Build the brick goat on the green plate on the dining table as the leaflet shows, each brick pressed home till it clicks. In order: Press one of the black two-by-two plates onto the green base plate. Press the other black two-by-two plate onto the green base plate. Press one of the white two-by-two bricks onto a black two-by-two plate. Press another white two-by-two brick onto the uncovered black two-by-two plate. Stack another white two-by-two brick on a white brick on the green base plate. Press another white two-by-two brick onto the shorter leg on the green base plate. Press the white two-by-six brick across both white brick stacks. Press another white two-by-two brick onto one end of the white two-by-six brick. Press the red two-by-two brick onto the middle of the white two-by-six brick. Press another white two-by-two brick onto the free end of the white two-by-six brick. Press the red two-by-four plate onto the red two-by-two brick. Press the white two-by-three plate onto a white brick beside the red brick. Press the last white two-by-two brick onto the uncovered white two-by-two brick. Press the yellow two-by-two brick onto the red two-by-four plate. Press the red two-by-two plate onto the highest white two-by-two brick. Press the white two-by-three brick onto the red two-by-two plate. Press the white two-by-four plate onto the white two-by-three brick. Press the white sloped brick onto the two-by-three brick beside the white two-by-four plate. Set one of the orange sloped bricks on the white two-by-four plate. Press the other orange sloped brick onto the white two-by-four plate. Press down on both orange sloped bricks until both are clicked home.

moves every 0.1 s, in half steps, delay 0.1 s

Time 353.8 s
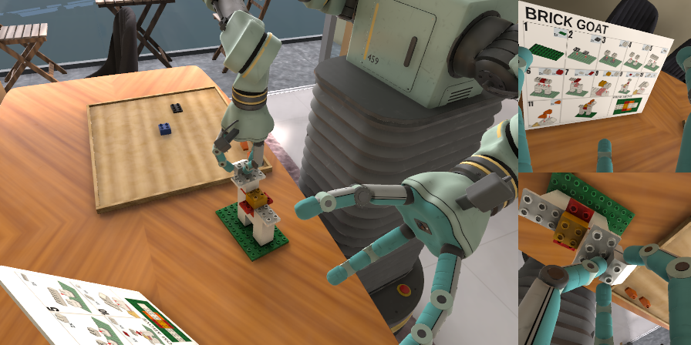C540 R497606387497600505444494583028t500494646i526515646m474514646e485533452 L525569301418539458446424536142t500582647i571459647m429459647e643544313

Rt500498500
Rt500497500
hold
R501492503t500497500
R501478503496500498500
R499466506494500498500t500499501
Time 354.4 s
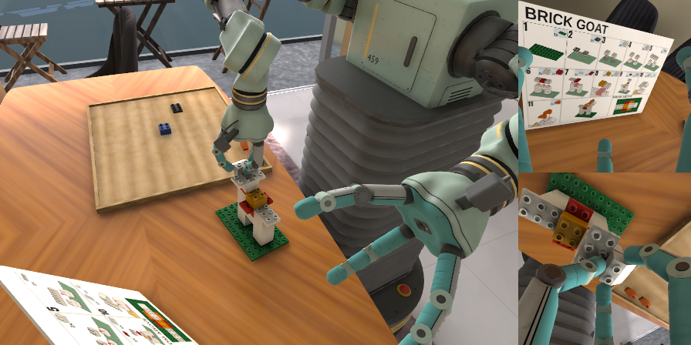C540 R497606387497600505444494583029t500492646i526515646m474514646e485533452 L525569301418539458446424536142t500582647i571459647m429459647e643544313

R494466513492500494500m500501500
R494474515492500494500
hold
hold
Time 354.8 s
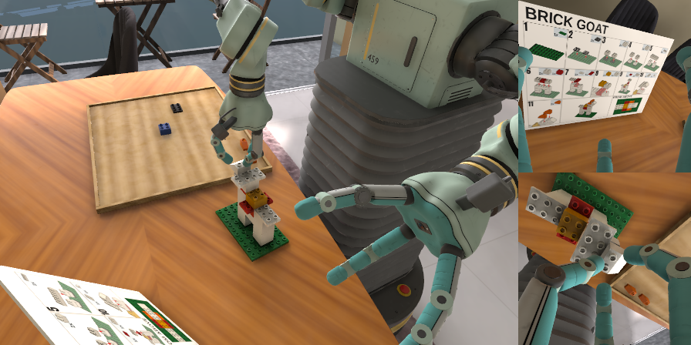C540 R497601388499600501444498583030t500491647i526515646m474514646e483530456 L525569301418539458446424536142t500582647i571459647m429459647e643544313

Rt500499500
R501500503
hold
Ri497498500m503499500
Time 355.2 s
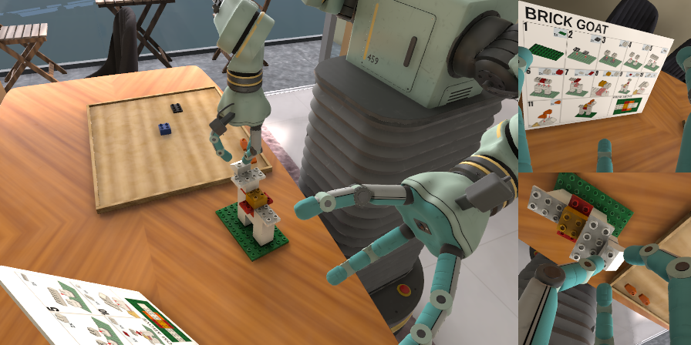C540 R496600389500600500444500583031t500490647i526515646m474515646e483530457 L525569301418539458446424536142t500582647i571459647m429459647e643544313

Rt500501500i496498500m504498500
Ri496498500
Ri496498500m504498500
Ri496498500m504498500
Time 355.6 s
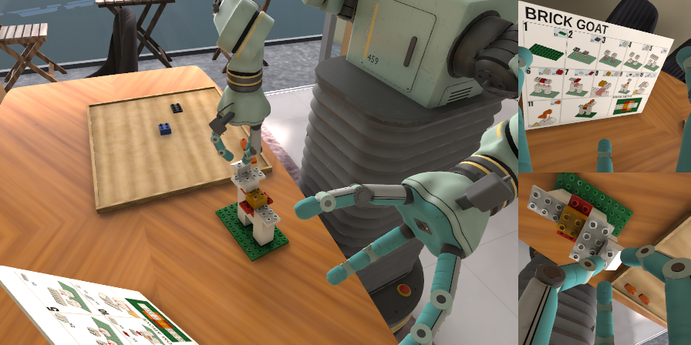C540 R496600389500600500444500583025t500491647i523513646m477513646e483530457 L525569301418539458446424536142t500582647i571459647m429459647e643544313

Ri496498500m504498500
Ri496498500m504498500
Ri496498500m504498500
Ri496498500m504498500
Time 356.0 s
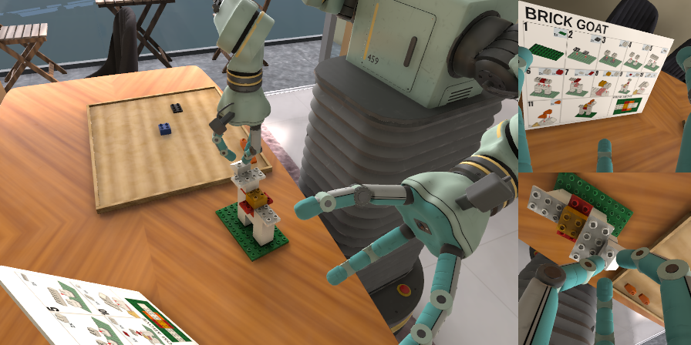C540 R496600389500600500444500583019t500491647i519511646m481511646e483530457 L525569301418539458446424536142t500582647i571459647m429459647e643544313

Ri496498500m504498500
Ri496498500m504498500
Ri496498500m504498500
Ri496497500m504498500
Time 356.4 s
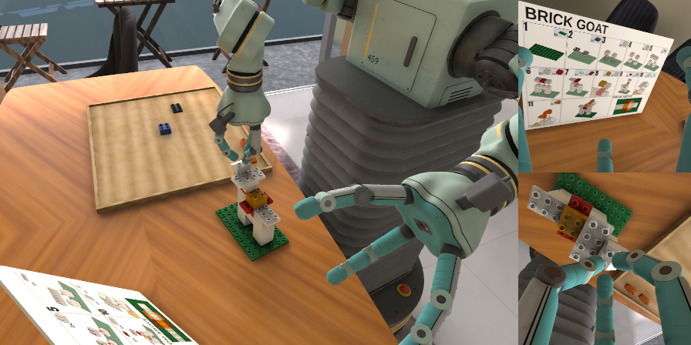C540 R496600389500600500444500583012t500491647i514508647m486508646e483530457 L525569301418539458446424536142t500582647i571459647m429459647e643544313

Ri496497500m504497500
Ri496497500m504497500
Rt500502499i497499499m502498499
R501504503t500505497i493496496m506496496
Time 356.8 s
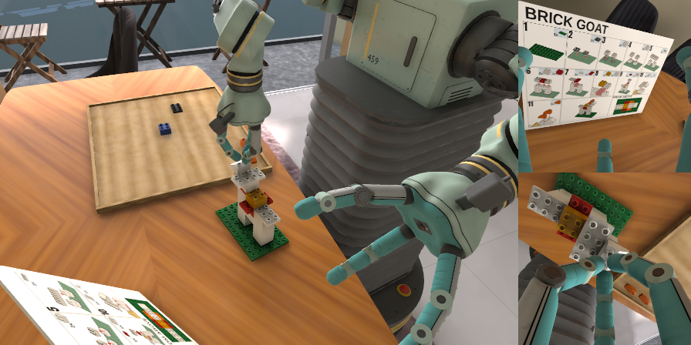C540 R496600389500600500444500583005t500491647i510505647m490506647e483530457 L525569301418539458446424536142t500582647i571459647m429459647e643544313

R501512503t500499500i499500500m501499500
R501522503498502499500i500500501
R501524503t500498501
R499520502
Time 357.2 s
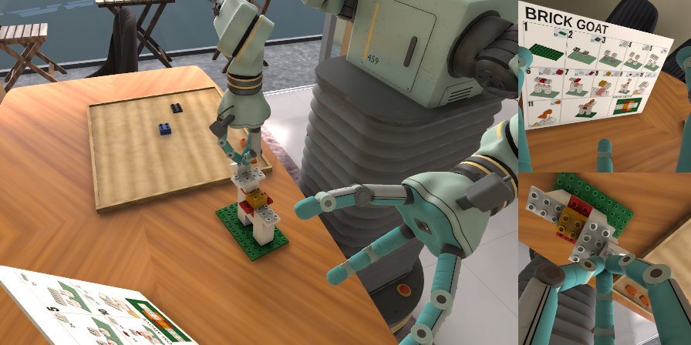C540 R496602389500600500444500583003t500491646i508505646m491504646e482531457 L525569301418539458446424536142t500582647i571459647m429459647e643544313

R501516503500500500500
R501516503
Rm500501501
hold
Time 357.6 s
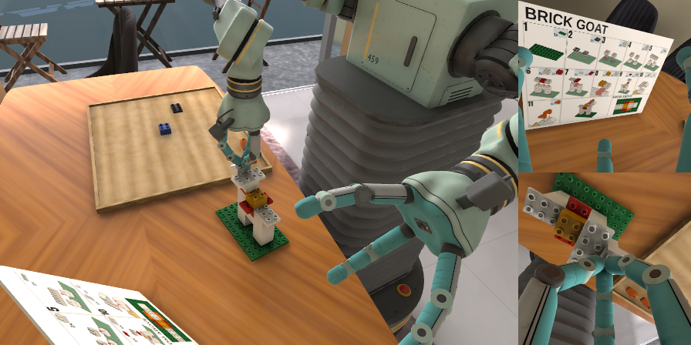C540 R496603389500600500445500583002t500491647i507505646m492504646e482532457 L525569301418539458446424536142t500582647i571459647m429459647e643544313

R501510503
R501506503i502500501
R501502503
R501496503
R501486503m499501501
R501476503
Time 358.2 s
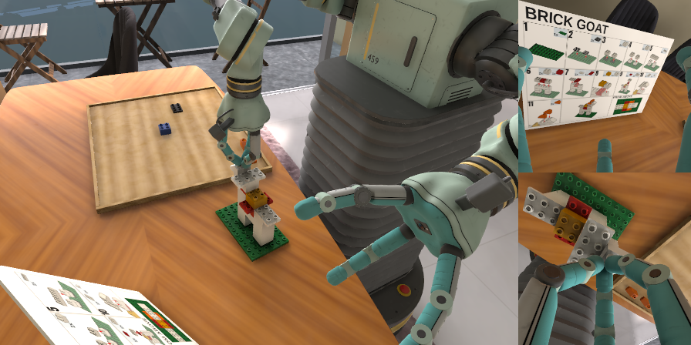C540 R496603389500600500445500583002t500491647i508504646m492504647e482532457 L525569301418539458446424536142t500582647i571459647m429459647e643544313

R501478503
Ri499500500
hold
hold
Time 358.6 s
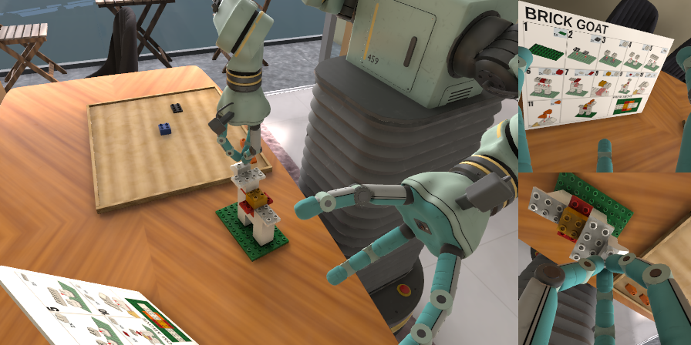C540 R496600389500600500445500583003t500491647i509505647m492505647e483530457 L525569301418539458446424536142t500582647i571459647m429459647e643544313

R501500503
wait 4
R503500503
hold
hold
hold
R501492518500508500500t500496500i504502500m497502500
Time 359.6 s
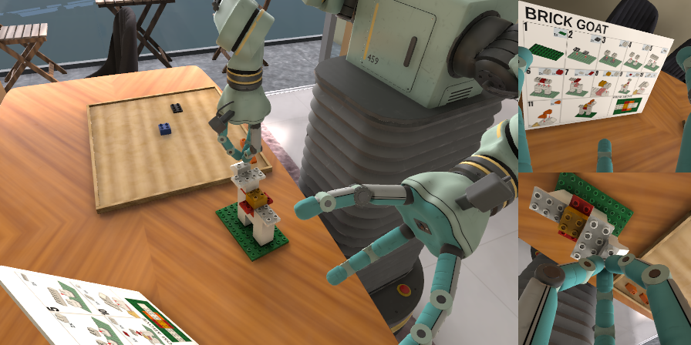C540 R496600389500600500445500583003t500491647i508505647m492505647e483530457 L525569301418539458446424536142t500582647i571459647m429459647e643544313

R503486534500520500500t500488500i511506500m489506500e489494526
R503484554500542500500t500488500
R505488565500560500500i508505500
R505496570500574500500
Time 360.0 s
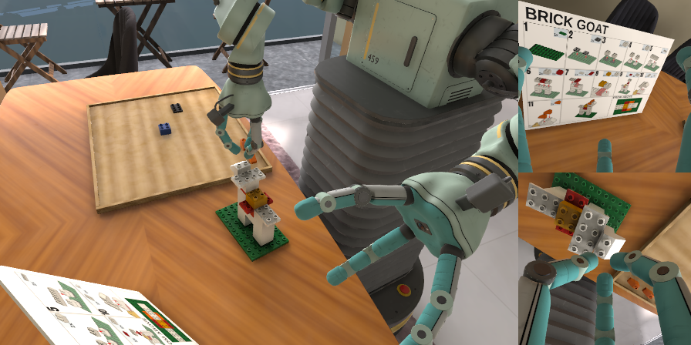C540 R497598392500600500453500588020t500481647i515509647m485509647e481529461 L525569301418539458446424536142t500582647i571459647m429459647e643543313

R505500565500580500500
R504506561500582500500
R504508556500582500500
R504512552500582500500
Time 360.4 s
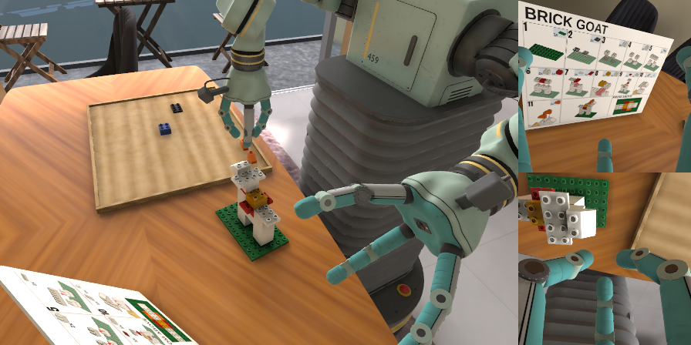C540 R497597402500600500493500600028t500478647i519511647m481511647e478530470 L525569301418539458446424536142t500582647i571459647m429459647e643543313

R505514550501582498500
R504516547501582498500
R504518547501584498500
R503520543502584501500
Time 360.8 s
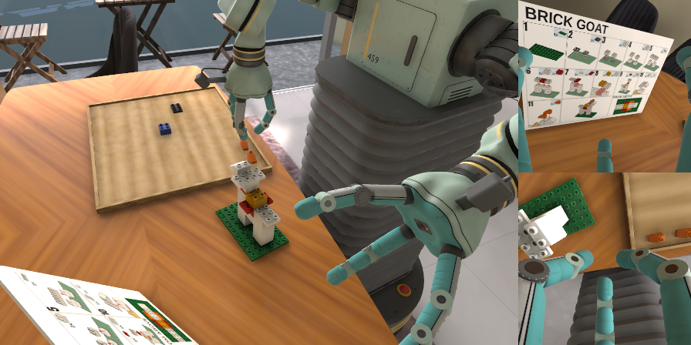C540 R498599410500600500537500593028t500478647i519511647m481511647e475533477 L525569301418539458446424536142t500582647i571459647m429459647e643543313

R504524541502582501500
R504526541502582501500
R505528539500582500500
R503528538500582500500
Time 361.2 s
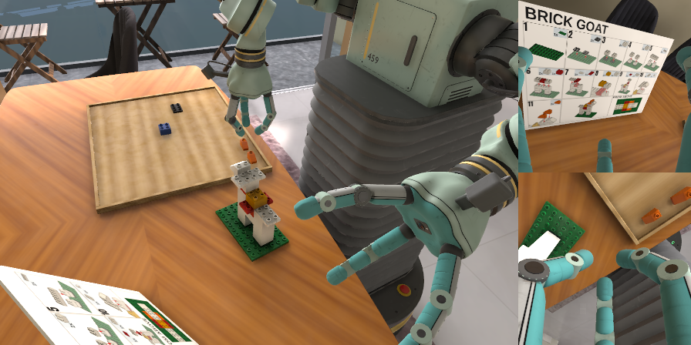C540 R498602417500600500575500566028t500478647i519511647m481511647e473537482 L525569301418539459446424536142t500582647i571459647m429459647e643543313

R504530537500582500500
R503530534500582500500
R503532534500582500500
R503532534500582500500
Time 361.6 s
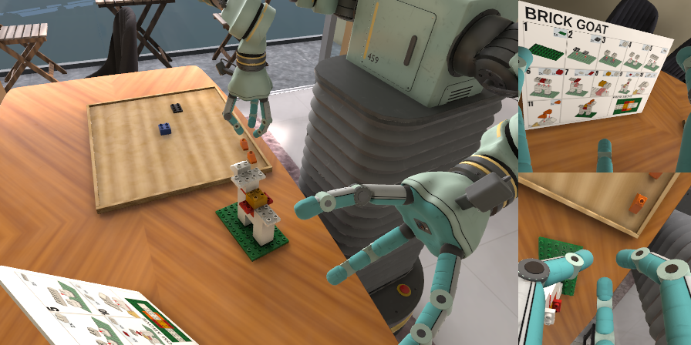C540 R498607422500600500596500527028t500478647i519511647m481511647e472543487 L525569301418539458446424536142t500582647i571459647m429459647e643543313

R502534536500584500500
R504534537500584500500
R503534538500584500500
R505536539500582500500
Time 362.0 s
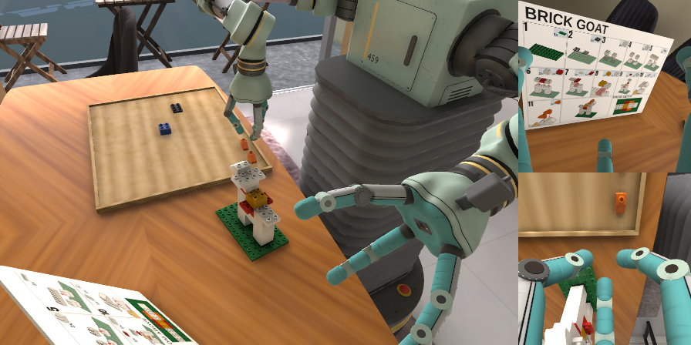C540 R499612427500600500598500481028t500478647i519511647m481511647e471550492 L525569301418539459446424536142t500582647i571459647m429459647e643543313

R502538540500582500500
R504542541500582500500
R503544543500582500500
R505550544500580500500
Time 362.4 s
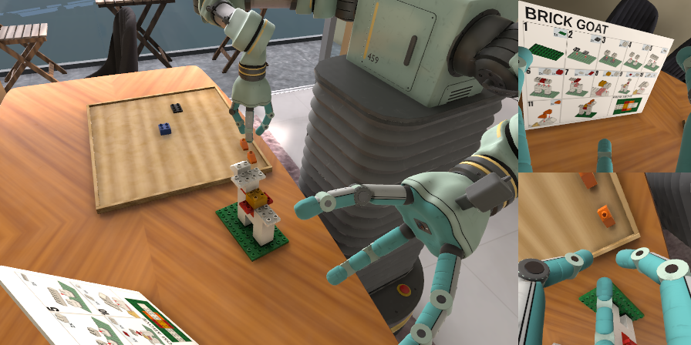C540 R499617433500600500580500439028t500478647i519511647m481511647e471557498 L525569301418539459446424536142t500582647i571459647m429459647e643543313

R503552543500574500500
R504552537500556500500
R502544527500536500500
R502530516
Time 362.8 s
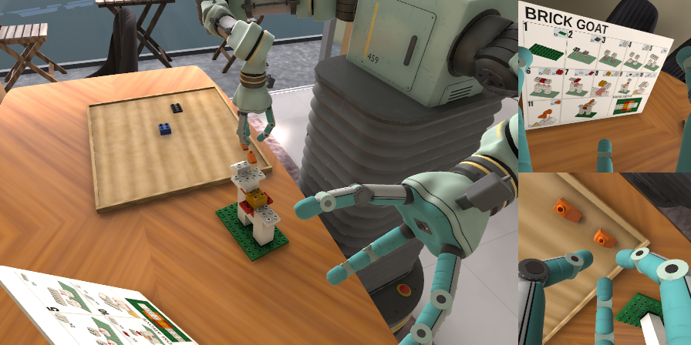C540 R500624439500600500552500414028t500478647i519511647m481511647e472566505 L525569301418539459446424536142t500582647i571459647m429459647e643543313

hold
R503508503500502500500
R501504503
hold
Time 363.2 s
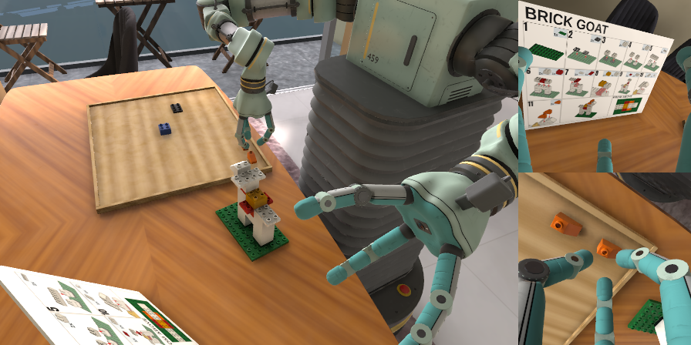C540 R500629441500600500542500409028t500478647i519511647m481511647e473569507 L525569301418539458446424536142t500582647i571459647m429459647e643543313

hold
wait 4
R500520500
R500536500
R500550500
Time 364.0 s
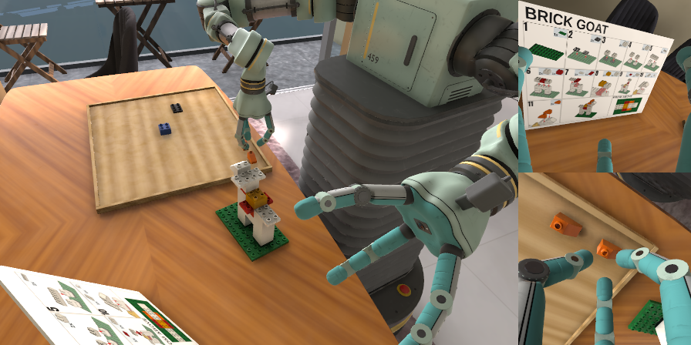C540 R500630441500600500542500409028t500478647i519511647m481511647e473569507 L525569301418539458446424536142t500582647i571459647m429459647e643543313

R500552500
R501546503
R501536503
hold
